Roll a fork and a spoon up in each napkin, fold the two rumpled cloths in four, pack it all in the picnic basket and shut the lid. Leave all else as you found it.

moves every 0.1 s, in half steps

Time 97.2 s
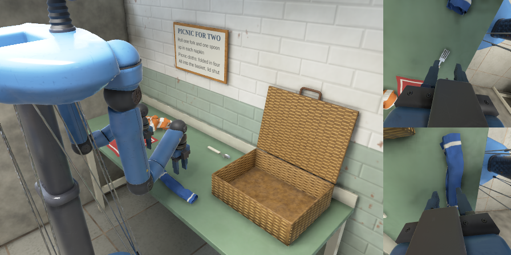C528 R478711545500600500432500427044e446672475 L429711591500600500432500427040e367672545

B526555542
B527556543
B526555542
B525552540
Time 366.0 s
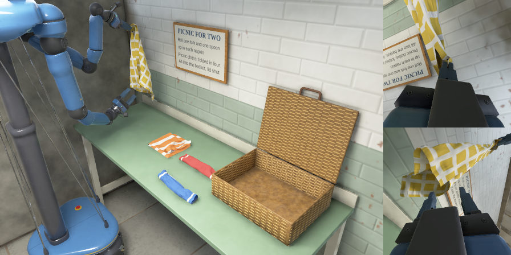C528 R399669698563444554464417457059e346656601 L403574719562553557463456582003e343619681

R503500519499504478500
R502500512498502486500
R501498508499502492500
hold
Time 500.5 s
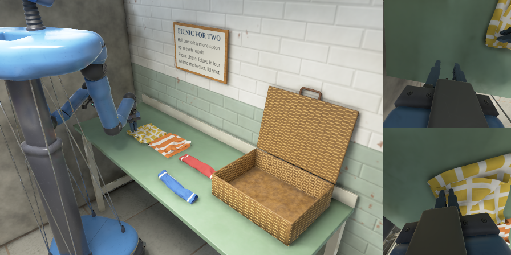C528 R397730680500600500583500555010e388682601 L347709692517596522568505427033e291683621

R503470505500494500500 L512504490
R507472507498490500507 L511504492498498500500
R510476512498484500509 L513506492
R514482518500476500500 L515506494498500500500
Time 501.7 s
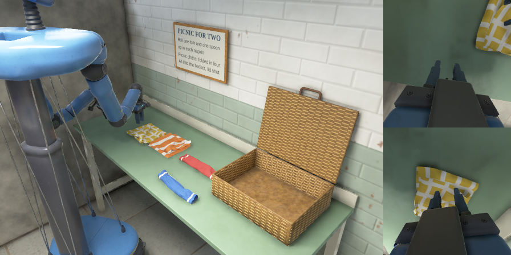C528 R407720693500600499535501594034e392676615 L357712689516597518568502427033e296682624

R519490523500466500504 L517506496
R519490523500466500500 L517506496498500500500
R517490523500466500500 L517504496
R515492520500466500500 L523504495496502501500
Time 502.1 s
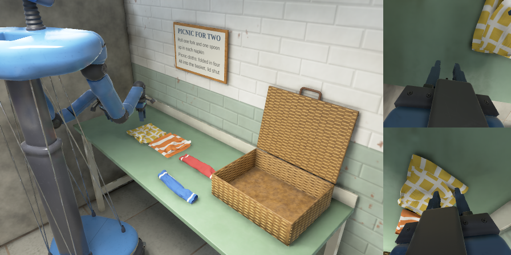C528 R411718698500600499509501600038e394674621 L361714688516597516568501427033e297682625

R514496518500466500500 L531506496496504501500
R512500518498466502500 L539508496496504501500
R512500516498466502503 L545508495496506501500
R510500516498466500500 L549508495496506501500
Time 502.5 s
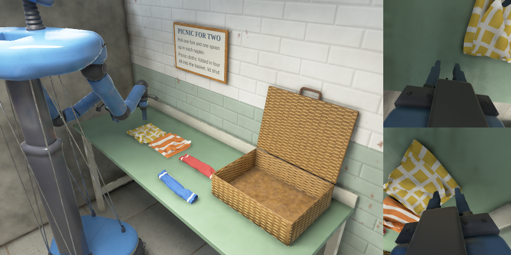C528 R414718702500600497482503598039e396671625 L370715687515598512565499424033e303680628

R510502516498466500500 L549508497494506501500
R510502516496464499500 L547508495494506501500
R510502516496466499500 L547508495496506501500
R508502513498468500500 L545508496496506501500
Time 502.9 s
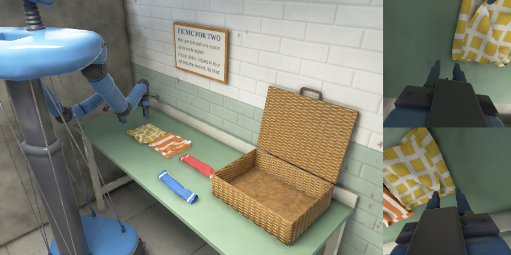C528 R416719705501600495457505590041e397667630 L381718686514599508562497421033e311676632

R508500513500470500500 L541508496496506501500
R507500509498478500500 L531504496
R503500505498486500500 L521502497498502500500
hold
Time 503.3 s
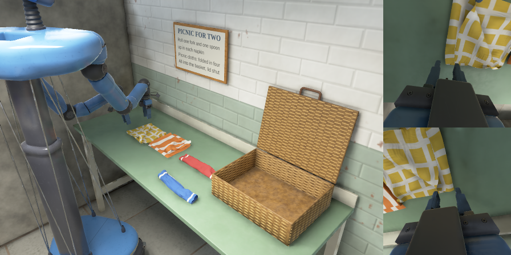C528 R417719707502600494444506582041e398665633 L387719686514599505560496420033e316674635

R500500500
L500498500
hold
L500500500
R500502500 L500502500
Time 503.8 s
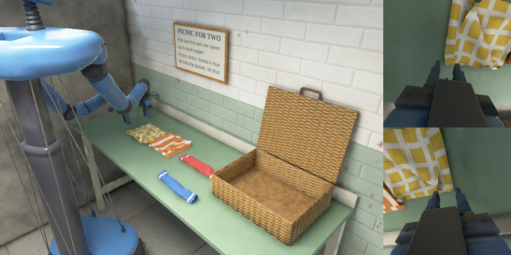C528 R417719707502600494443506582041e398665633 L387719686514599505560496420033e316673635

R500504500 L500504500
R500508502 L502510500
R500514502502498500497 L502514500498498502500
R500518502 L504518499
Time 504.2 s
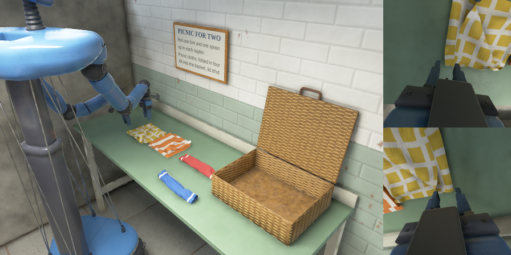C528 R417721708502600494443506582041e398665633 L387721686513599504560495420033e317673635

R500522500500498500500 L504520499498498502500
R500522502 L504524499
R500520502500498500500 L504522499500498500500
R500520502 L504522499498496502500
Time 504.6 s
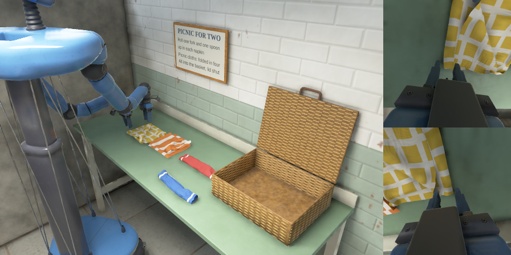C528 R417726708502600494442506581038e398665633 L389726686512599503561495421033e318673636

R500522502502498500500 L504524499
R500522502502498500497 L504522499500498502500
R500522502 L504520499500498502500
R500518502 L504518501
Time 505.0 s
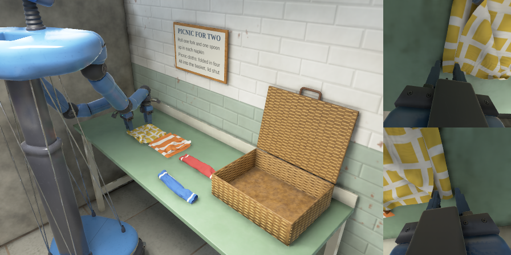C528 R417731708501600495441505581038e398664634 L389731686511599503563495423033e319672637

R500514502500498500500 L504516501498498500500
R500510502 L502510498
R500506502 L500506498
R500502500
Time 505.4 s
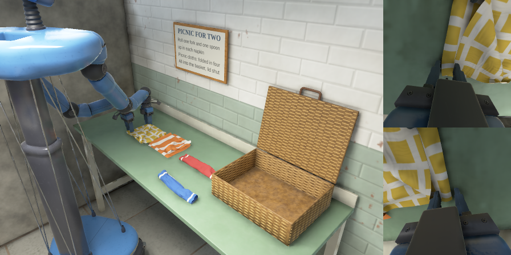C528 R417734709501600495440505580035e398664635 L390734686511599502564494423033e320671637

L500500500
hold
L500500500
hold
L500500500
R500502500 L500502500
R500504498 L500504500
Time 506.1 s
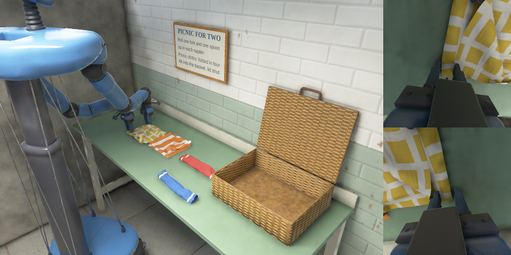C528 R417734709502600495440505580035e398664635 L390734686511599502564494423033e320671637

R500506498 L500506500
R500506500 L502506500
R500506500 L502506500
hold
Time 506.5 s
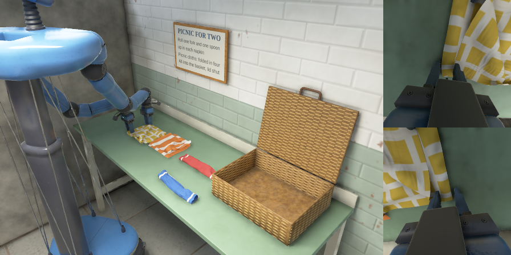C528 R417735709502600495440505580035e398663635 L390735686511599502564494423033e320671637

L500506500
R500506500500500500496 L500506500500500502496
R500506498 L502506498
R501506496500500502495 L503506496500500500495
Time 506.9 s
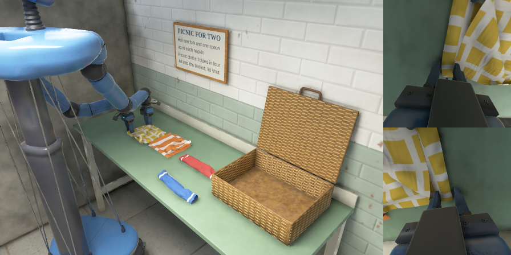C528 R417735709502600495440505580035e398664635 L390735686510599501564495423033e321671638

R503506494 L503506496
R503506494 L503506496500500500495
R503508494500500500495 L503506496
R503506494 L503506496500500502495
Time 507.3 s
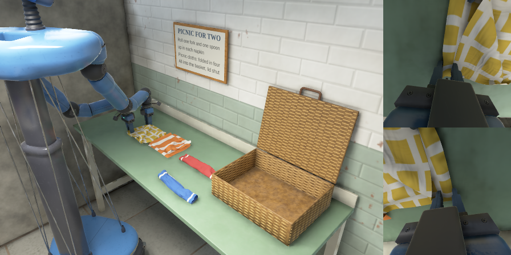C528 R418735708502600495440505580025e398664634 L391735685511599501564494423024e321671637

R503506494500500502495 L503506496
R505508495 L503506496502500500495
R505508495500500500495 L503506494
R505508493 L503506496500500500495
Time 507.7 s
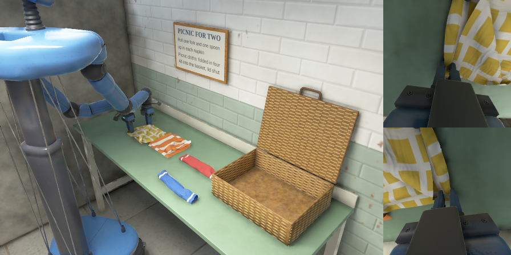C528 R418735708502600496440504580016e399665633 L392735684511599502564495423014e321671637

R503508494498500502495 L503506496
R505508495 L503506496500500502497
R505508493498500500497 L503506494
R505508491 L503508494500500500497
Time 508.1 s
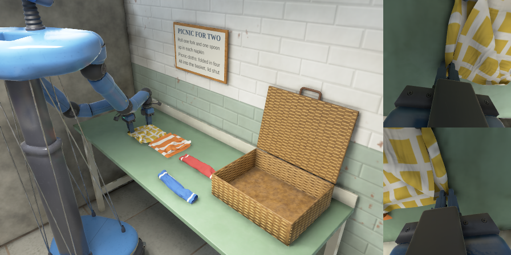C528 R419735707502600496440505580009e399665633 L392735684510599502564495423010e321671637

R505508493500500500497 L503506494
R505508493
R505508495498502500497 L501508496498500502497
hold
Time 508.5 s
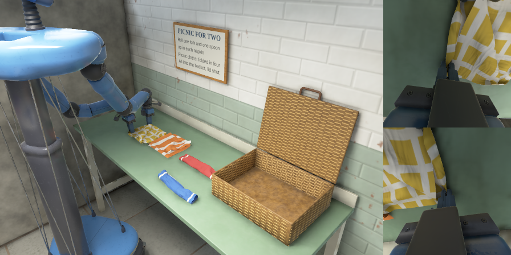C528 R419735706502600496440505580002e399666632 L393735683511599502564494423008e321671637

hold
hold
hold
R503506496500500502505
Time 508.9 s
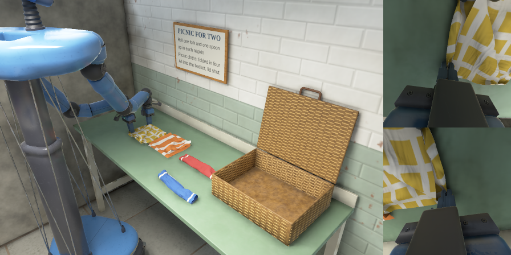C528 R419735706502600496441505580002e399666632 L393735683511599502564494423006e321671637

hold
L498506498500500502497
R502508498498500500500
R502506498
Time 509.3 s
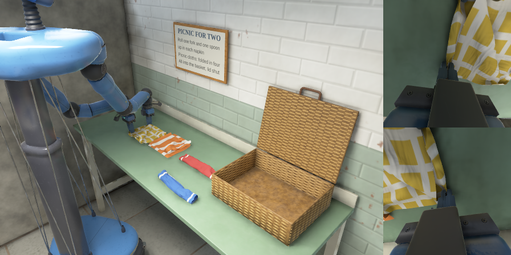C528 R419735706502600496441504580002e399666632 L393735683511599502564495423005e321671636

R503502496 L501502496
R505496497502500502500 L501496496
R505486497 L503488494
R505478495504498503500 L503478494498500500505
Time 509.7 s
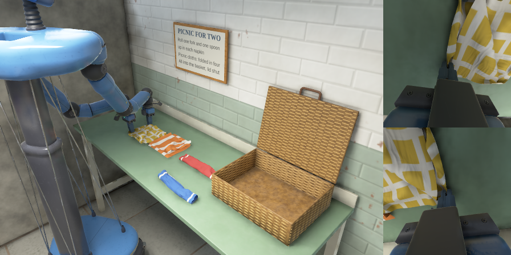C528 R420734705501600496441504580002e399667630 L393734683511599502564495423004e321671636

R503474494504498503500 L503474494
R503474496504500503500 L501474494
R503476496504500503500 L503476496500500498505
R503480496 L502480498
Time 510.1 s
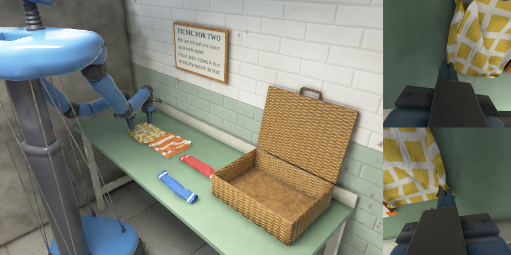C528 R421728704499600500440500580002e399669628 L394728681512599501564493423004e321671636

R502486498502500500500 L502486498
R502492500 L502492498
hold
hold
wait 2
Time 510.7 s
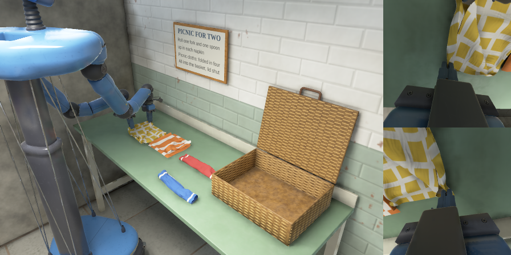C528 R421726704499600500440499580002e399669627 L394726681512599501564493423004e321671636

R502494498502500500500 L503494496
R505488495504502503500 L505488493
R508480487506504503500 L508480489498500498500
R513474484508504503500 L511472483497498495500
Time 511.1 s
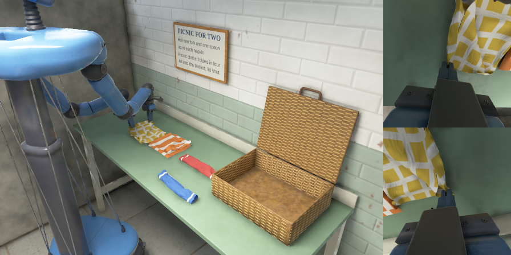C528 R422724703498600502441497580002e400670625 L395724680512599501564493423004e322671635

R515466478511506506500 L513464478495498495500
R518460476513508506500 L518460476495500495500
R518460474513508506500 L520460475495500495500
R520462473513508506500 L522460471495500495500
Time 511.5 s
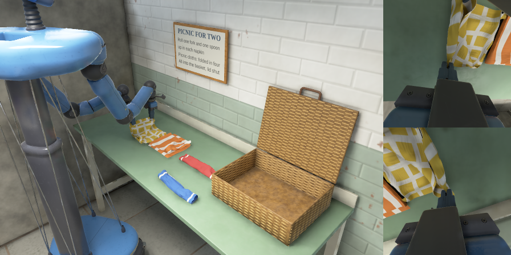C528 R426715698494599513446486583002e401674618 L399715675516599497564487424004e323670635

R522464473513510506500 L522462471497500493500
R522466473513510506500 L522466473497498493500
R520472475514510504500 L520470475497500495500
R517476478512508504500 L517474478499500496500
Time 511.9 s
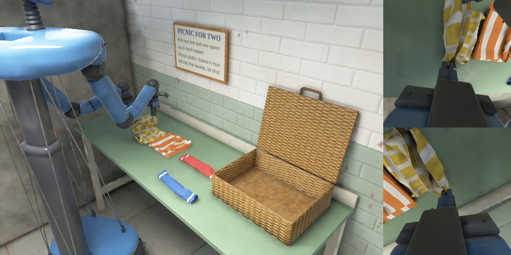C528 R431707692491597524453475585002e402677611 L404707669521598495563483424004e325670634

R512484486508506503500 L512482486499500496500
R509490491504504503500 L507490491
R505496497502502500500 L503496494
L500498498
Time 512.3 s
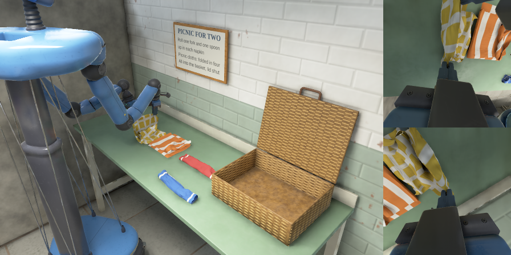C528 R433705689490596528456471585002e402678608 L406705667522597494563481425004e326669633

hold
hold
hold
R500498500
R500490500e500490500 L500490500e498492500
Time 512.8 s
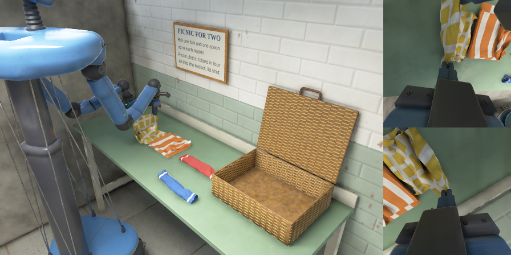C528 R433705690490596528456471585002e402678608 L406705667522597494563481425004e326669633

R500476500e500476500 L500476500e498478500
R500462500e500464500 L500462500e500464500
R498452500e502458502 L498452498e500460500
R498448500e502458502 L498448498e500458500
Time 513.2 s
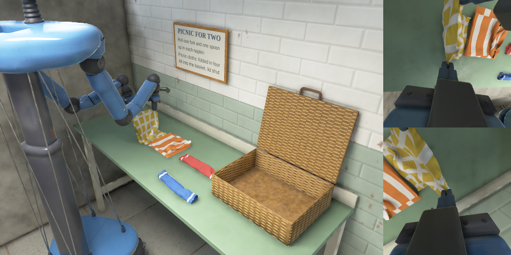C528 R433695690491596528456471585002e402671608 L406695667523597494563481425004e326662633

R500456500e502460500 L500456500e500460500
R502462500e500460500 L500462500e500462500
R500460500e500460500 L500460500e498462500
R500460500e500460498 L500460500e498462500
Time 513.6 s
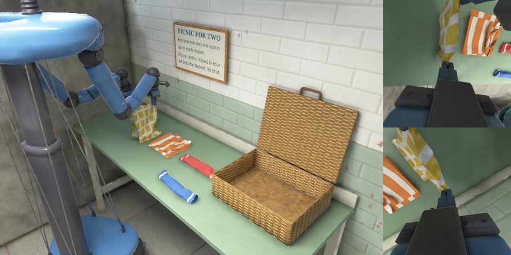C528 R433687690490596528456471585002e402662609 L406687667522597494563481425004e326653633

R500460500e500460500 L498460498e498462500
R500462500e500460498 L498462498e498462500
R500462500e500460498 L500462500e498462500
R500470500e499462496 L500470500e496462497
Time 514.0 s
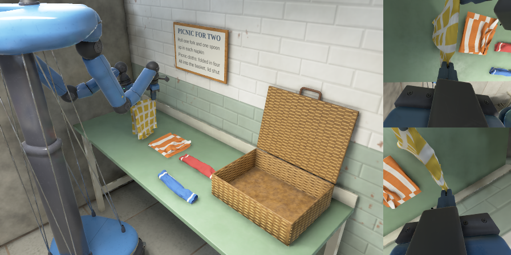C528 R433678690490596528456471585002e402653609 L406678667522597494563481424004e326645633

R500486500e499476496 L500484500e496476497
hold
hold
L500498500
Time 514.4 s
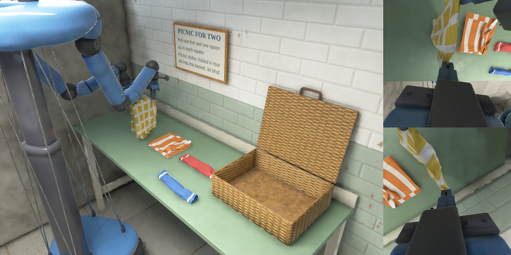C528 R433677690490596528456471585002e402650608 L406677667522597494563481424004e326641633

hold
hold
hold
hold
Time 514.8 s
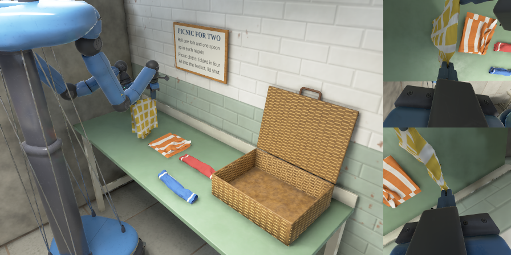C528 R433677690491596528456471585002e402650608 L406677667522597494563481425004e326641633

hold
hold
hold
hold
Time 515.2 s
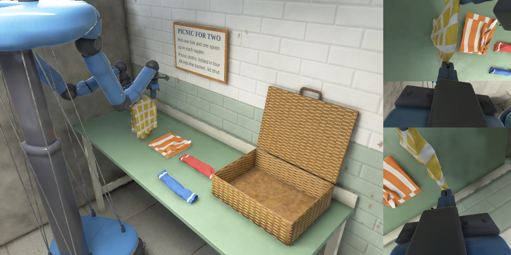C528 R433677690490596528456471585002e402650608 L406677667522597494563481425004e326641633

hold
hold
hold
hold
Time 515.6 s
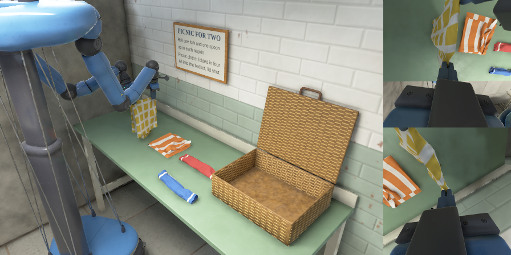C528 R433677690491596528456471585002e402650608 L406677667522597494563481425004e326641633

hold
B498500500
B489503500
B475506500
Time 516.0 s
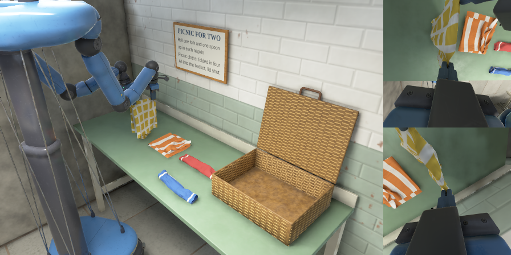C528 R432678688490596527456471585002e401650607 L405677665522597494563481425004e325641631

B461509500
B451511501
B446513501
B445514501
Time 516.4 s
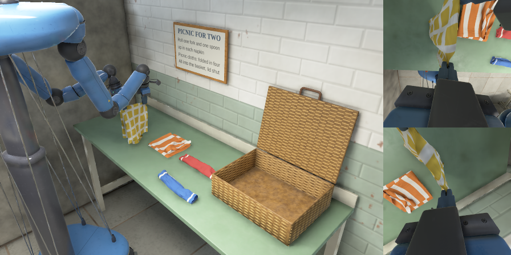C528 R420677667491596528456471585002e391650589 L393676644522597495563481425004e315641613

B447513501
B455511501
B466508500
B478505500
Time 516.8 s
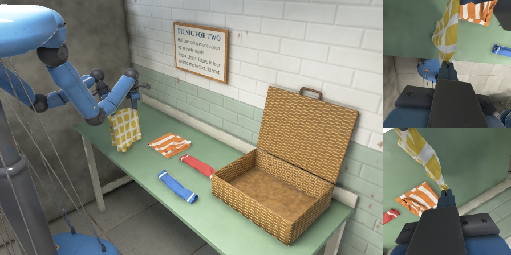C528 R409676650491595528456471585002e380650570 L383676627523597495563481425004e304642595

hold
hold
hold
hold
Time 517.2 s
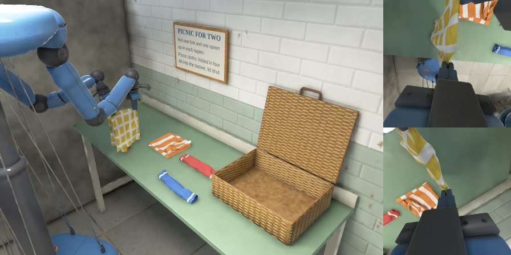C528 R410677651490596528456471585002e379650569 L383677628522597494563481425004e303641593

hold
hold
hold
hold
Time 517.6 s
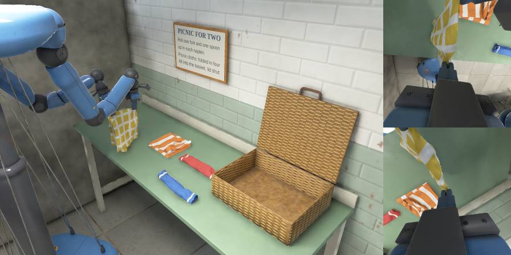C528 R409677650490596528456471585002e379650569 L383677627522597494563481425004e303641593

hold
hold
hold
hold
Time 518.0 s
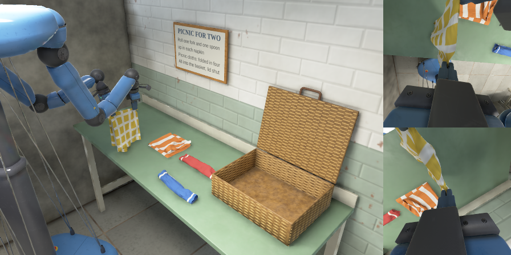C528 R410677650490596528456471585002e379650569 L383677627522597494563481425004e303641593

hold
hold
hold
hold
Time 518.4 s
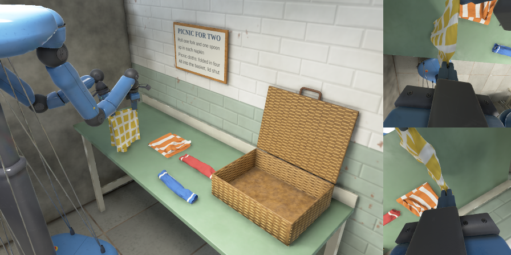C528 R409677650490596528456471585002e379650569 L383677627522597494563481425004e303641593

hold
hold
hold
hold
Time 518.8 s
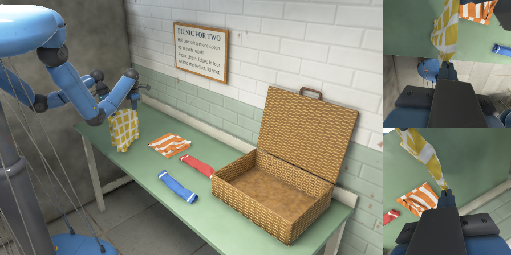C528 R410677650490596528456471585002e379650569 L383677627522597494563481425004e303641593

hold
hold
hold
hold
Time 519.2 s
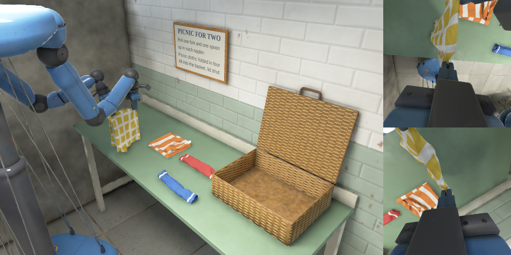C528 R410677650490596528456471585002e379650569 L383677627522597494563481425004e303641593

hold
hold
hold
hold
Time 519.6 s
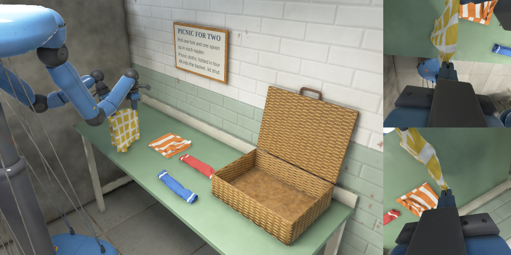C528 R410677650490596528456471585002e379650569 L383677627522597494563481425004e303641593

hold
hold
hold
hold
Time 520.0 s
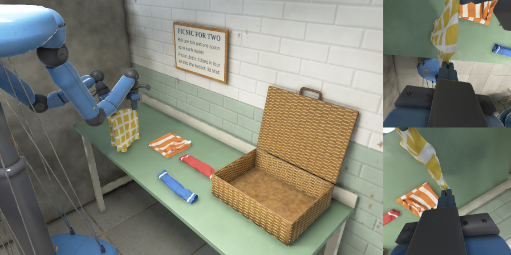C528 R410677650490596528456471585002e379650569 L383677627522597494563481425004e303641593

hold
hold
hold
hold
